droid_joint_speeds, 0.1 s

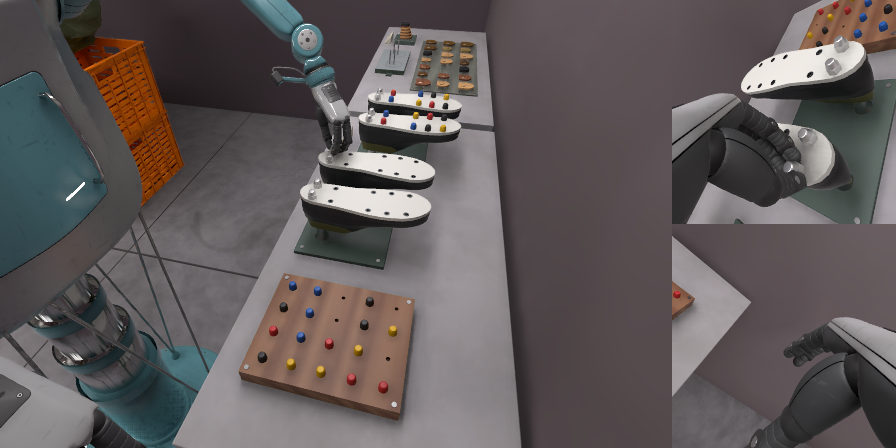R joints 29 35 -29 137 24 -107 46, 407 -197 240, 0 0 -100, 100 0 0, 96, tips 15 -12 123, 21 106 124, 4 106 125. L joints 34 94 -69 96 134 -24 -65, 355 493 122, 0 0 -100, -85 52 0, 8, tips 16 -35 124, 23 -59 125, 5 -57 125. Torso joints 401. Base. Camera 627 -218 586, -26 68 -68, 94 34 -1

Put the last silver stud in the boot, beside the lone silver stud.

[0.00, 0.00, 0.00, 0.00, 0.00, 0.00, 0.00, 0.00, 0.000, 0.000, 0.000, 0.000, 0.000, 0.000, 0.000, 0.000, 0.000, 0.21, -0.40, 0.18, -0.75, 0.10, -1.38, -1.33, 1.00, 0.000, 0.000, 0.000, 0.000, 0.000, 0.000, 0.000, 0.000, 0.000, 0.000, 0.000, 0.000, 0.00]
